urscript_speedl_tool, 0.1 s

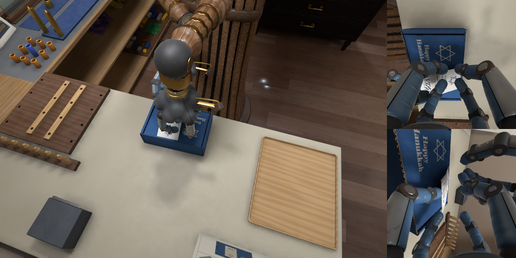R -95 617 438, -26 43 -87, -71 -69 -13, 58, tips 0 -39 179, 43 -4 180, 0 39 179, -39 0 179. L -49 612 348, 0 100 0, 51 1 -86, 29, tips 0 23 179, 23 0 179, 0 -26 180, -23 0 179. Base. Camera 1555, -1 88 48, 100 2 0

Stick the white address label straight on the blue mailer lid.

speedl(in_tool([-0.033, -0.046, -0.006, -0.20, 0.28, -0.07]), a=5) # right
rq_move(180) # right
set_thumb([0.000, 0.000, 0.000]) # right
set_index([0.000, 0.000, 0.000]) # right
set_middle([0.000, 0.000, 0.000]) # right
set_ring([0.000, 0.000, 0.000]) # right
speedl(in_tool([-0.071, -0.084, 0.078, 0.00, 0.00, 0.00]), a=5) # left
rq_move(215) # left
set_thumb([0.000, 0.000, 0.000]) # left
set_index([0.000, 0.000, 0.000]) # left
set_middle([0.000, 0.000, 0.000]) # left
set_ring([0.000, 0.000, 0.000]) # left
set_base([0.000, 0.000, 0.00])
